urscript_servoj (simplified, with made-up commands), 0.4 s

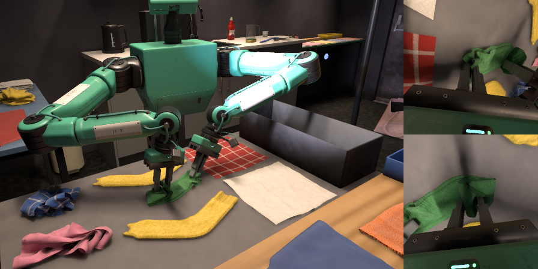R joints 71 48 -75 115 75 -104 58, 518 -244 33, 0 -16 -99, 11 -98 16, 26. L joints 96 16 -111 112 68 -40 124, 484 -120 23, 17 -54 -83, 23 -79 56, 6. Torso joints 450. Base. Camera 1263 -478 534, -82 41 -40, 45 89 -2
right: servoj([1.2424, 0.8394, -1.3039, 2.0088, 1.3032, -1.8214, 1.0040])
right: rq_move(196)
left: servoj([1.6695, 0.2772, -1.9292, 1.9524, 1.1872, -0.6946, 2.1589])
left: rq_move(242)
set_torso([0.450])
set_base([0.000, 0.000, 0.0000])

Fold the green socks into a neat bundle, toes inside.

right: servoj([1.2901, 0.8577, -1.3226, 2.0133, 1.3521, -1.8007, 1.0010])
left: servoj([1.6709, 0.2781, -1.9280, 1.9541, 1.1872, -0.6947, 2.1595])
left: rq_move(255)
set_torso([0.449])
set_base([0.000, 0.000, 0.0002])
